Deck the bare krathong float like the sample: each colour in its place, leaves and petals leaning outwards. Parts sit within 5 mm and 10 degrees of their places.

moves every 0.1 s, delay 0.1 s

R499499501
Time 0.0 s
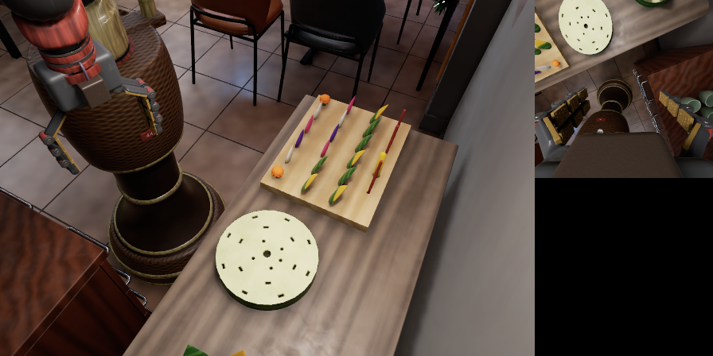C553 R434617358500600500425500434132e398495442

B503501500
B511504500
B521508500
B528511500
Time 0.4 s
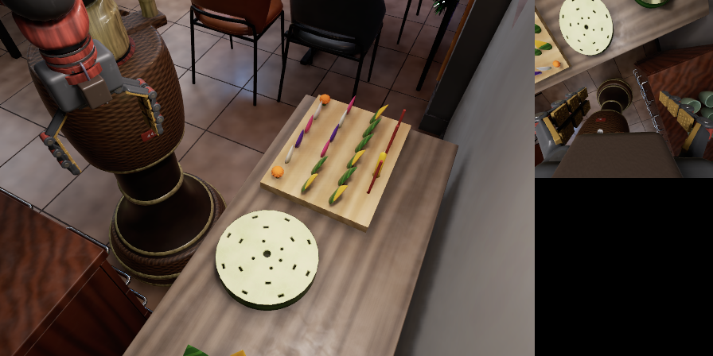C553 R435616357500600500425500434132e400495441

B530511500
B526509500
B516506500
hold
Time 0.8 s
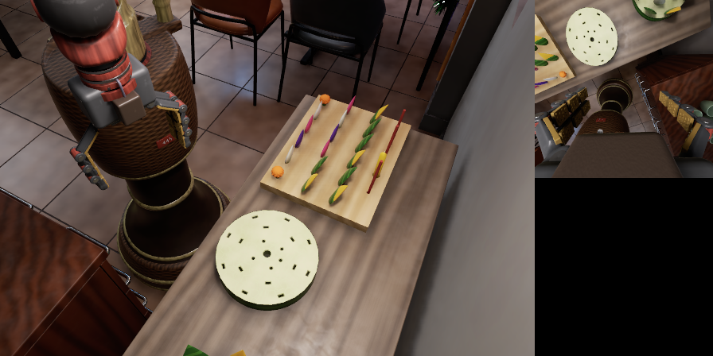C553 R448617351499600501425500434132e410495436

R494496504
hold
hold
hold
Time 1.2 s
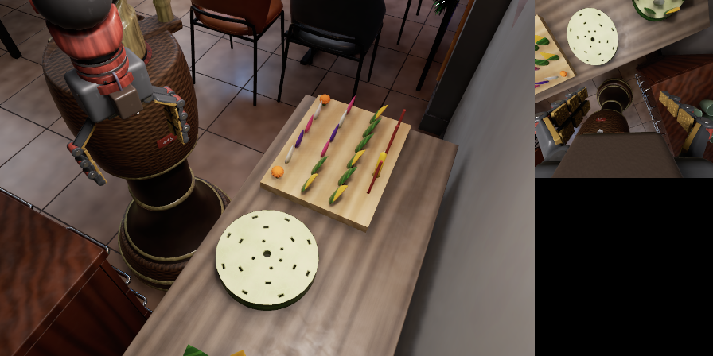C553 R446616352500600500425500434132e411494436

hold
hold
hold
hold
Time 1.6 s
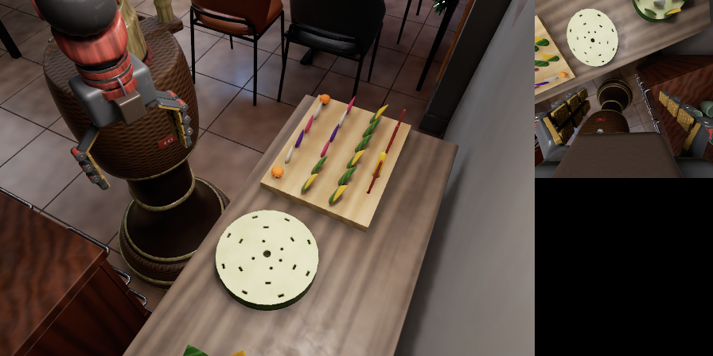C553 R447617351499600500425500434132e412495435

hold
R505499503500500500460
R512500506500500500460
R524500511500500500460
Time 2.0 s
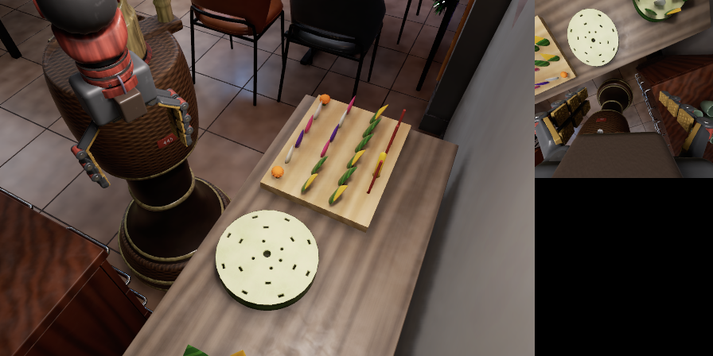C553 R448617352500600500425500434132e412495436

R534501516500499500500
R547502522
R556503526
R562503528500499499460
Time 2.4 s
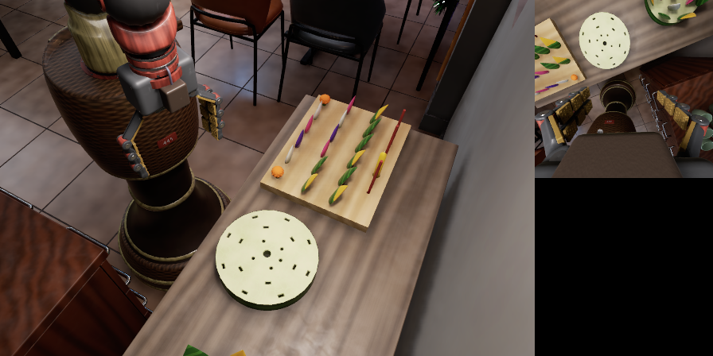C553 R461618357499600500426499433126e416495436

R564503529500498499460
R563503529500498499460
R563502528501498498460
R563503528501498498460
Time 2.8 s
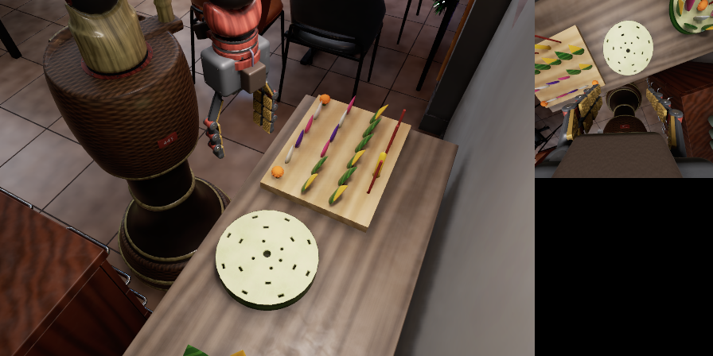C553 R489620370498600499427498432087e426497436

R563503528501498498460
R562503528500498499460
R562502528500498499466
R563502528500498498500
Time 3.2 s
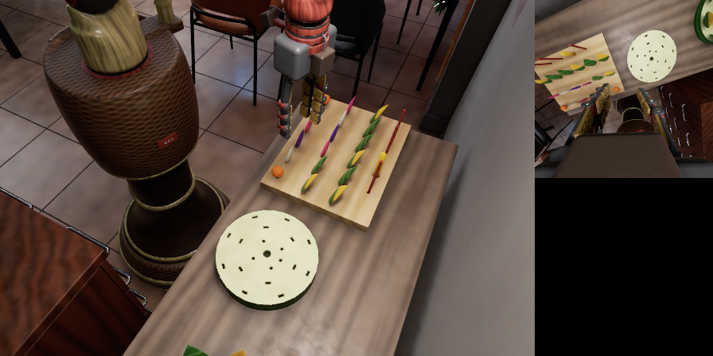C553 R515622381498600500429498430050e438501436

R563503527501498498500
R562503527501498498500
R562504527
R561506527500498499500
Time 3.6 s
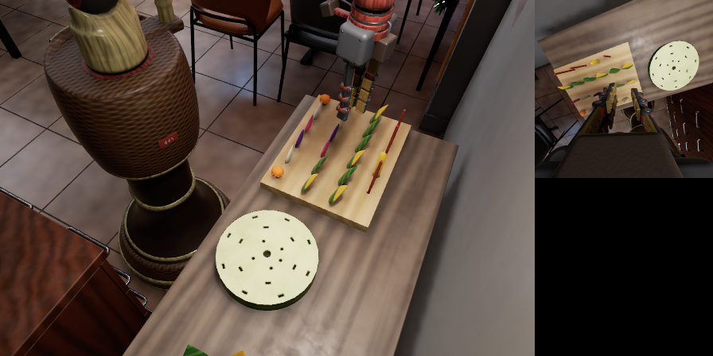C553 R541624392499600500431499428030e454508436

R558510525
R548515521
R535518515
R520517509
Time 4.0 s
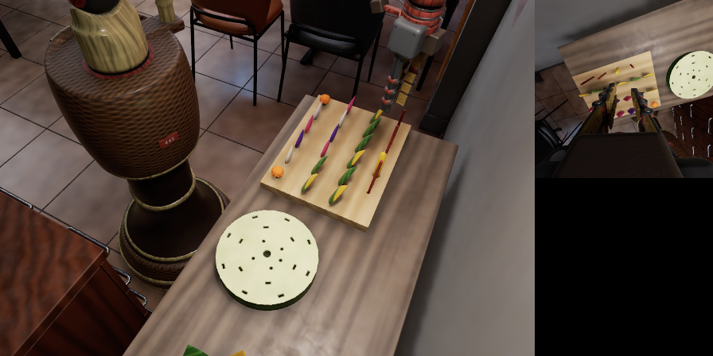C553 R563629402498600500432498427030e470519437

R509513503
R501509501
R498505500
hold
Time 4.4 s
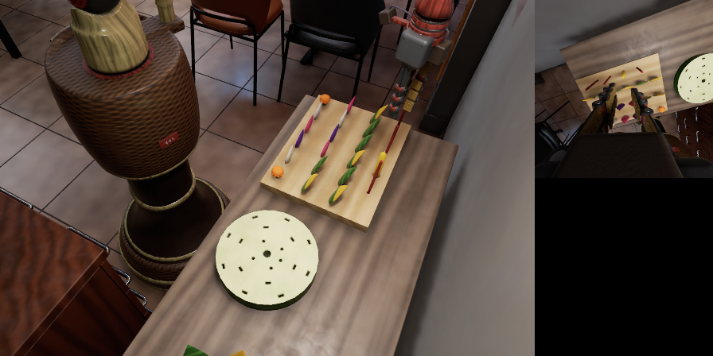C553 R567635403499600500432499427030e475524438

hold
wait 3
R497497500
R497496500
hold
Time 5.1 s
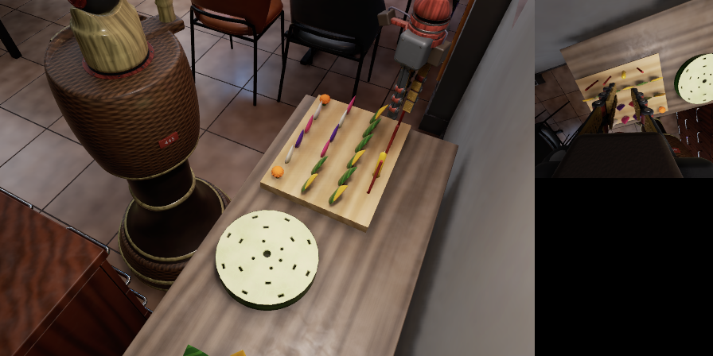C553 R567635403500600500432500427030e475524437

hold
hold
R498499500
R498504500e505510498
R498511500e505518498
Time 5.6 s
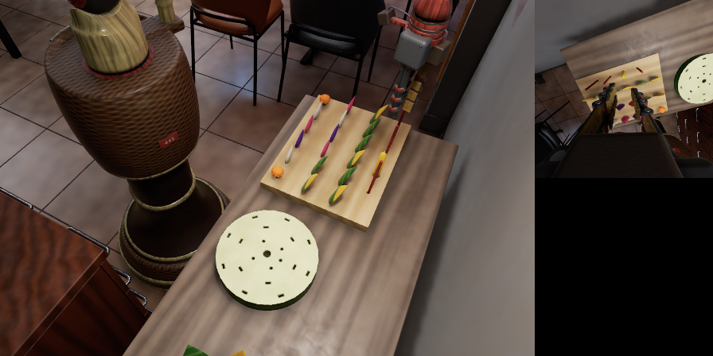C553 R567635403500600500432500427030e475524437

R498520500e506525498
R498524500e506528497
R498522500e506527498
R498520501e505526498
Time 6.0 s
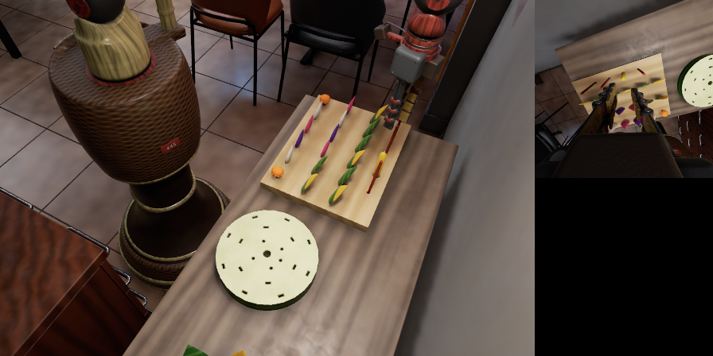C553 R567644403500600500432500427030e475530437

R498516501e505524498
R498515500e505524498
R498515500e505524498
R498517500e505525498
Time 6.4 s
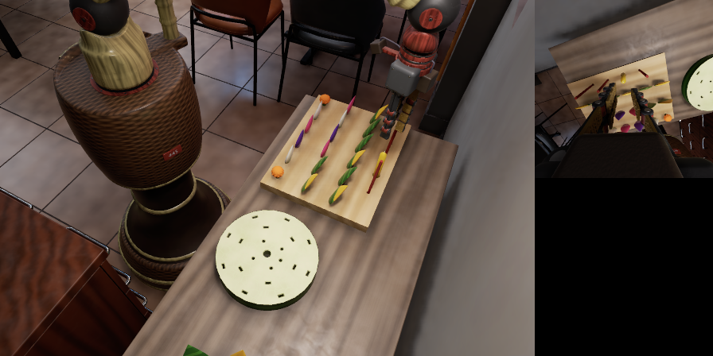C553 R566651403500600500432500427030e475538437

R499517500e505525498
R499517500e505525498
R499515500e504524498
R498510500e503522499
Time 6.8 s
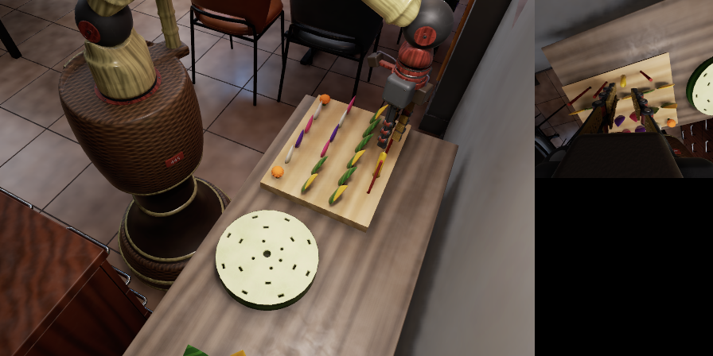C553 R567659403500600500432500427030e475546437

hold
hold
hold
hold
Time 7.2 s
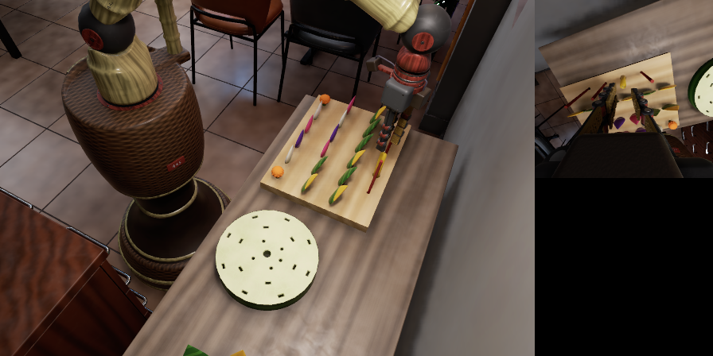C553 R566661403500600500432500427030e475550437

hold
hold
hold
hold
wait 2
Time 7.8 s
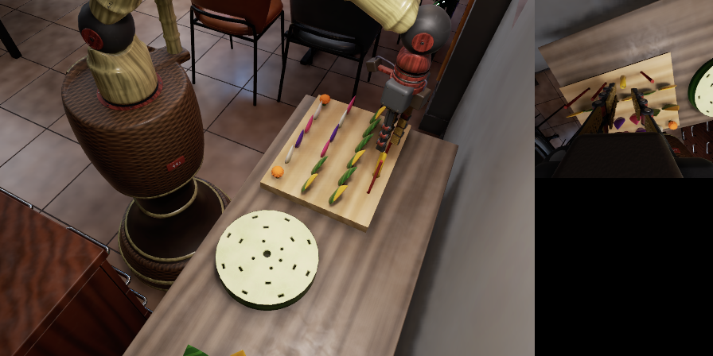C553 R566661403500600500432500427030e475550437

R499504500
R500511500500499499500
R500522499
R501527499
R500526499
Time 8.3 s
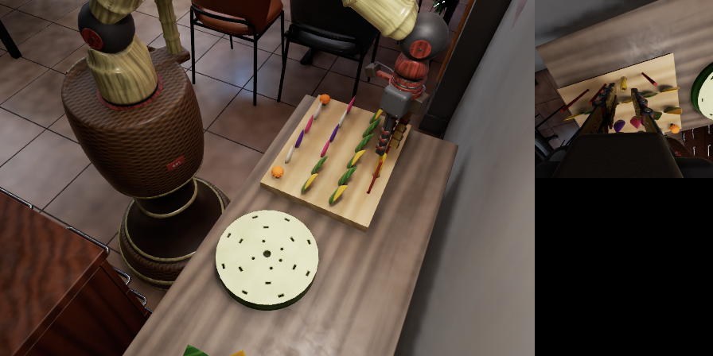C553 R567666403500600500432500426030e476552437

R499519500
R498511500
R498505500500500500483
R499501500
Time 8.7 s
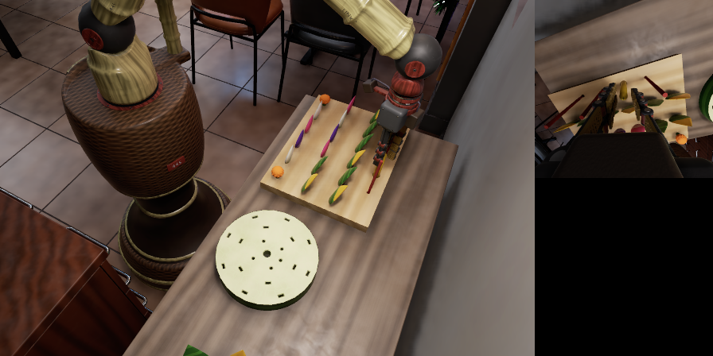C553 R567675403500600500432500426030e479556436

hold
hold
hold
hold
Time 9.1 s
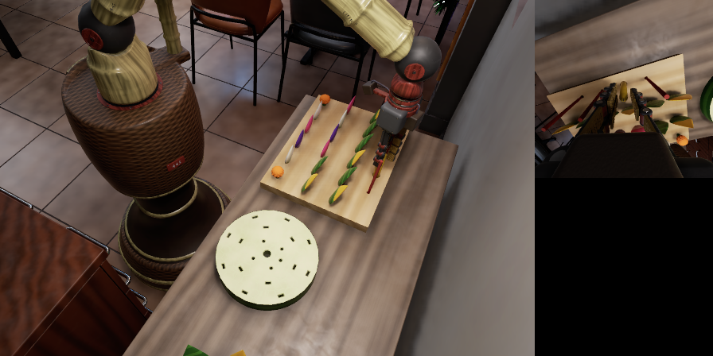C553 R567676403500600500432500426023e479556436

hold
hold
hold
R498495500
R498491500
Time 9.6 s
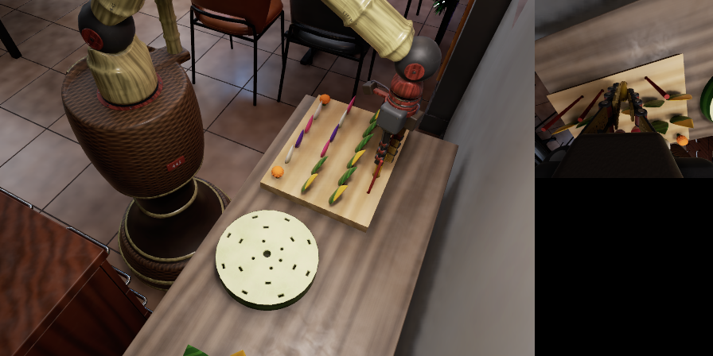C553 R567676403500600500432500426014e479556436

R498487500
R498485501
R498481501
R498475500
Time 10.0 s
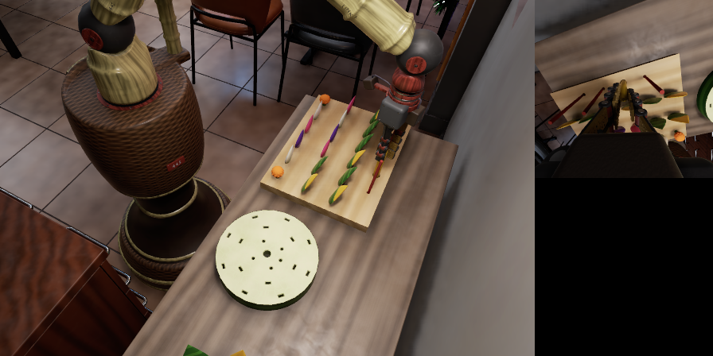C553 R567671403500600500432500426014e478554436

R495465497
R490457493
R480455485500498499500
R471459478500497500500
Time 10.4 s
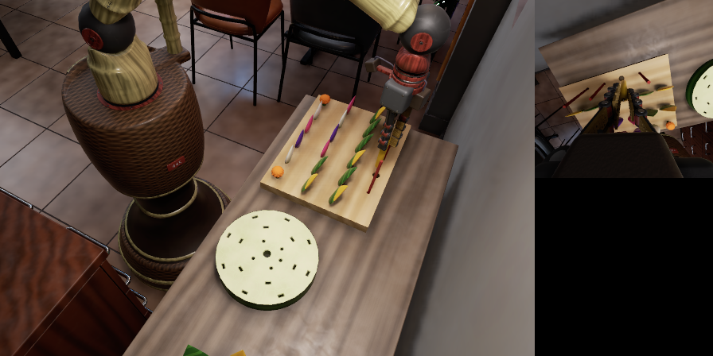C553 R565658401500600500432500426014e474549437

R460468469500496500500
R454476463500496501500
R448486459500495501500
R447492458500494501500
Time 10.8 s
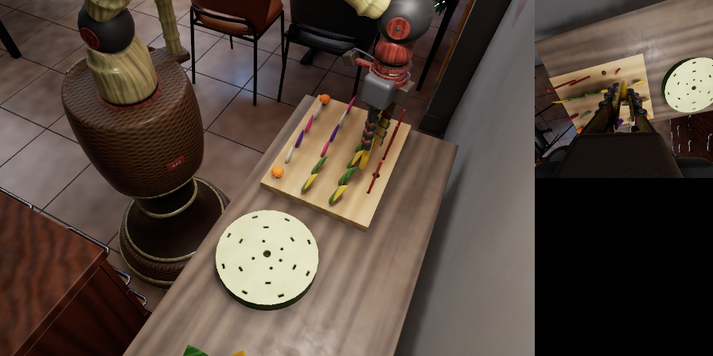C553 R549646388501600500437500423014e462540434

R446497457500493500500
R446498457500493500500
R446499457500494501500
R446500457499494501500
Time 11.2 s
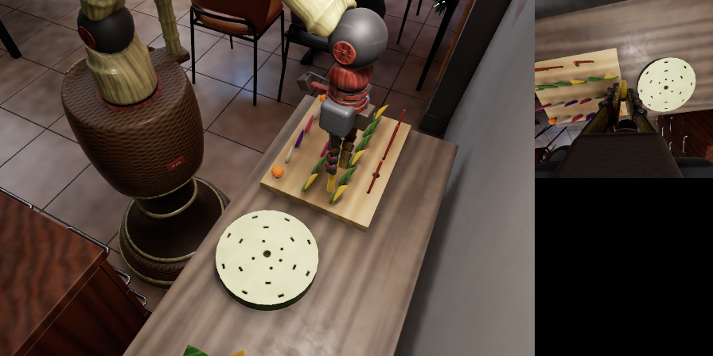C553 R528645371501600501444501417014e450535429

R447503457499494501500
R448508459499495501500
R453518463500496501500
R460527469499496501500
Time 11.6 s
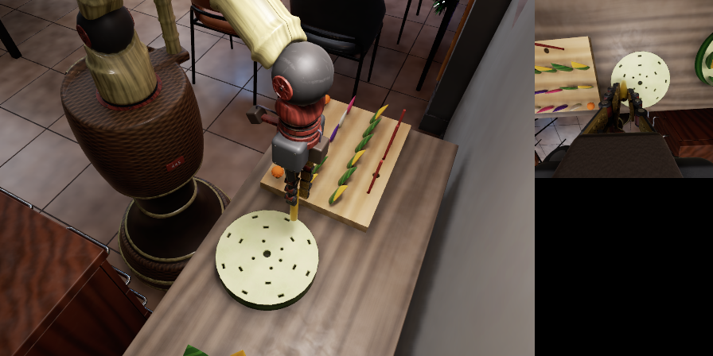C553 R508648354501600501450501413014e441533423

R472533478
R483533487
R492527495
R497519499
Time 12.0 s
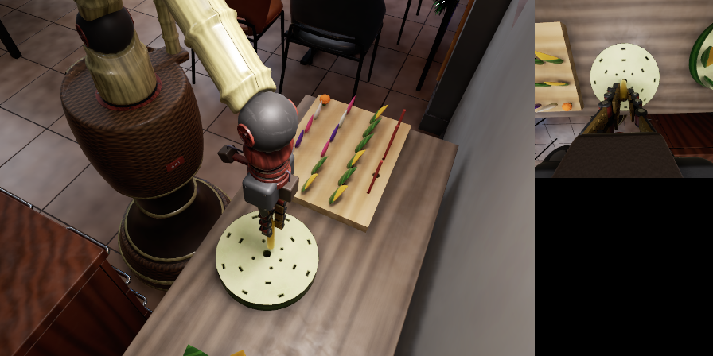C553 R498661346500600500453500412014e440536416

R499509500
R499505501500499500500
hold
R499500500
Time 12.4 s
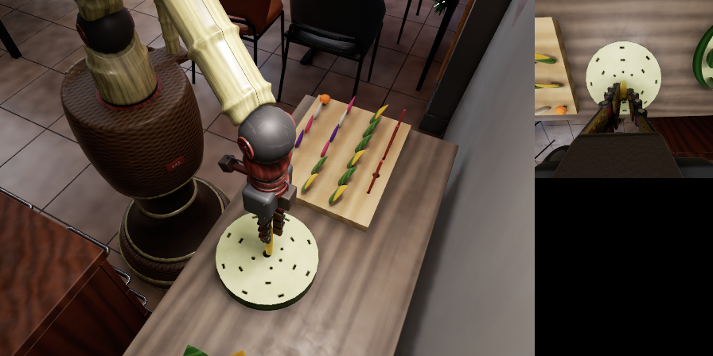C553 R498665346500600500454500411014e441539415

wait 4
R499498501
hold
hold
R499499501
hold
hold
R499498500
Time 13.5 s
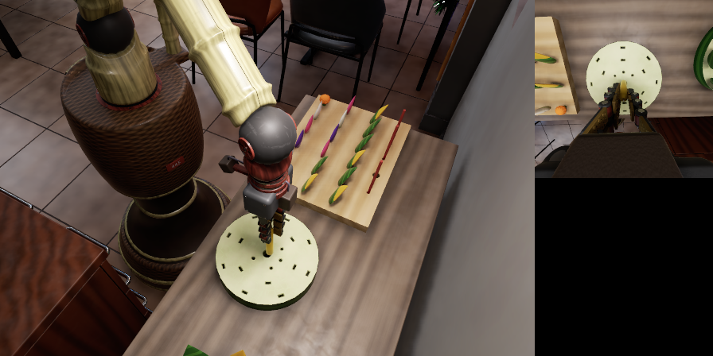C553 R498666346500600500454500411014e441539414

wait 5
R498499501
R497501501500501499500
R495502502499501499500
R495503502
R495502502499500499500
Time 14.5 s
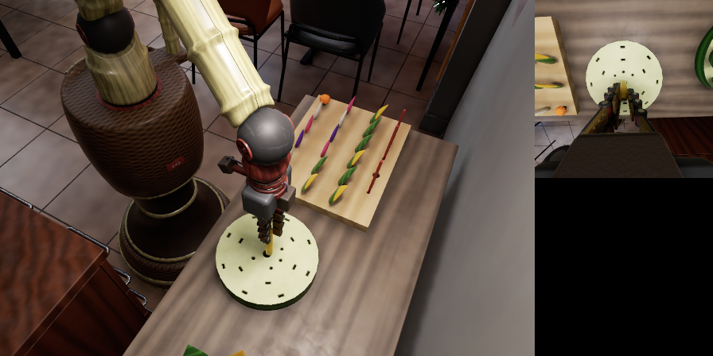C553 R497666346500600500453500412014e441539415

R497503501
R498504500
R499505500
R499505501
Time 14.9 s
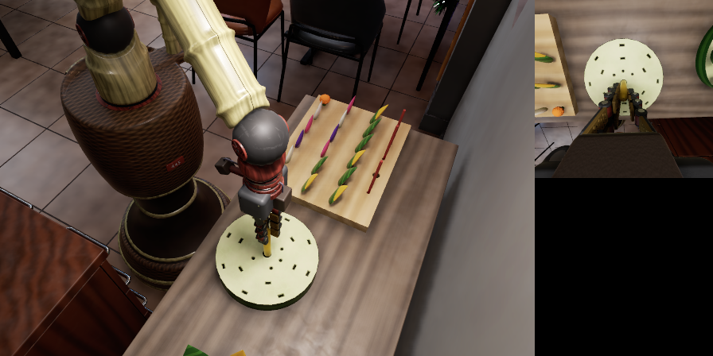C553 R496669347501600499453500412014e440539415

R499504501
R498505501
R498505500
R499505500
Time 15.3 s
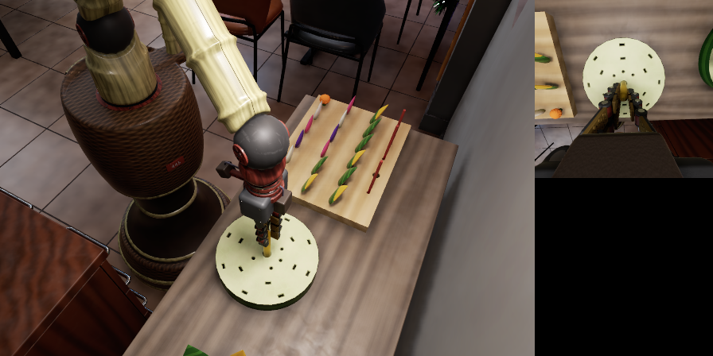C553 R496671347501600499453500412014e441540414

R499504500
hold
hold
hold
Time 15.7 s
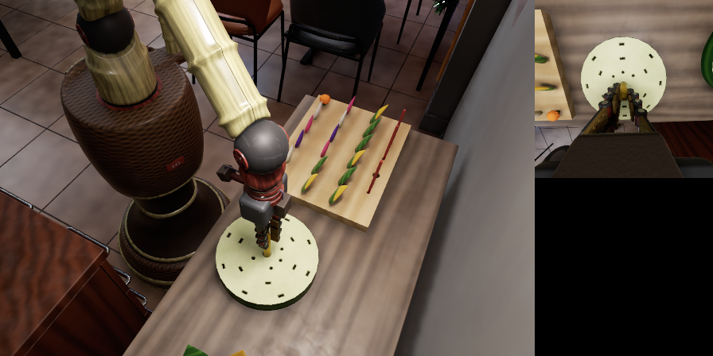C553 R496673347501600499453500412014e442541413

R499499500500500500511
R499499500
hold
hold
hold
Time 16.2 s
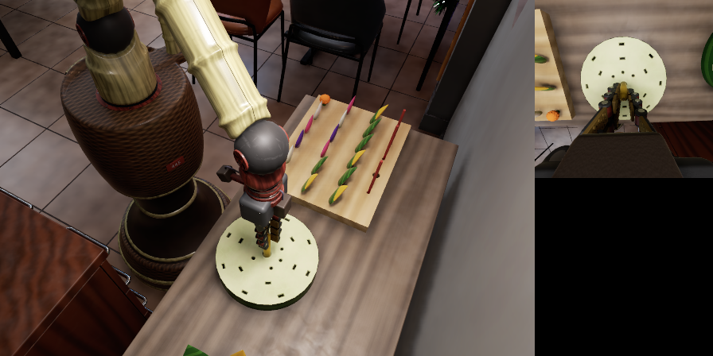C553 R496674346501600499453500412014e442541413

hold
R499498501
R499494501
R499488501
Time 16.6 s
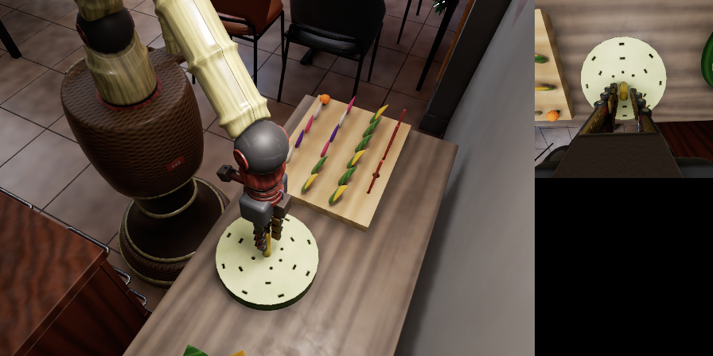C553 R496673347501600499453500412025e442541413

R498479500
R498473501500501499500
R501473505500503500500
R506479512500505500497
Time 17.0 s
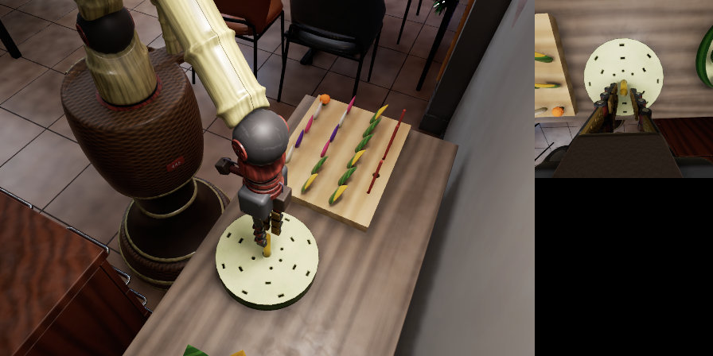C553 R496667347502600499453500412025e440538415

R514488523499510501500
R520495534499516501500
R526500546499524502500
R530501553498532502500
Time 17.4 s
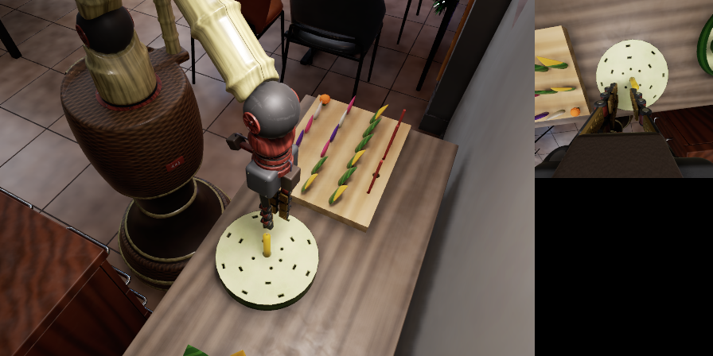C553 R501662355500600498441498419025e440535422

R532501555498537503500
R530502554499539503500
R530502552500540503500
R529502551501541503500
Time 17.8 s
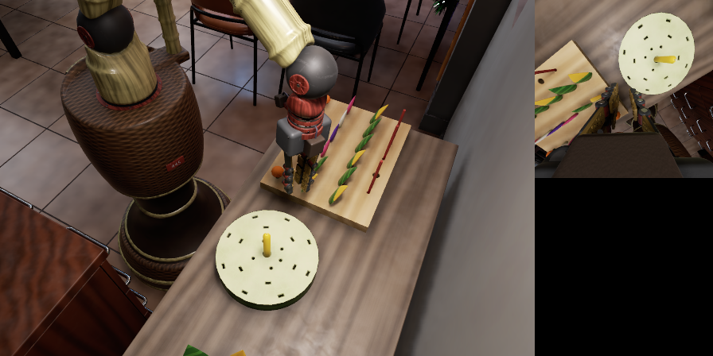C553 R514663376495600495411493455022e447534431

R530502553501541504500
R531502554501540504500
R531502554502537503500
R529502552502533502500
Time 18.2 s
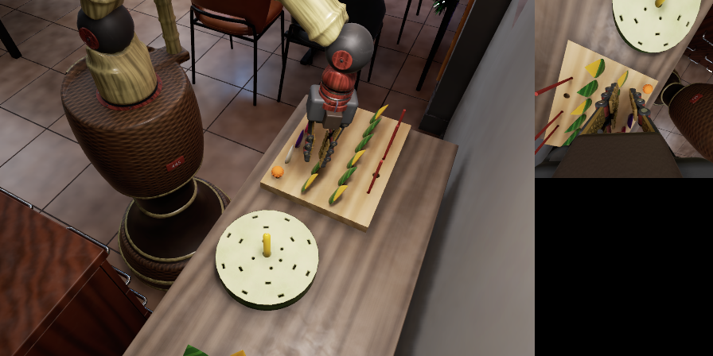C553 R526664397487599500401487509022e456537437

R524504544502525501500
R518506535502516501500
R510509521502509500500
R504510510501505499500
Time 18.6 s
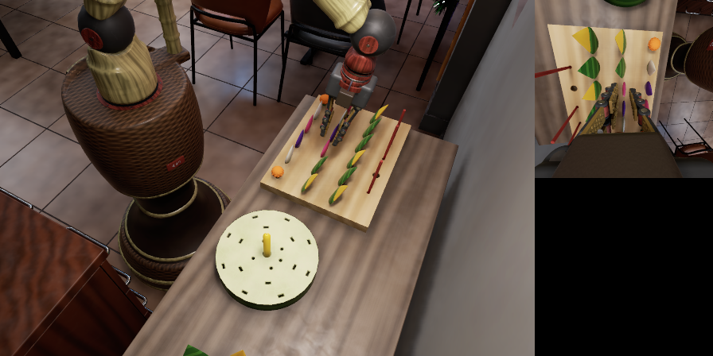C553 R537666415485599506411484543022e463540442

R499509503
R497505501
R498501501
hold
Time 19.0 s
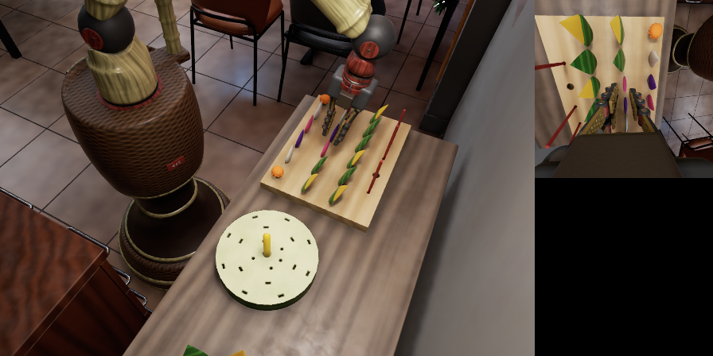C553 R538670418486599507413484546022e465542442

hold
hold
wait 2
R498498499
hold
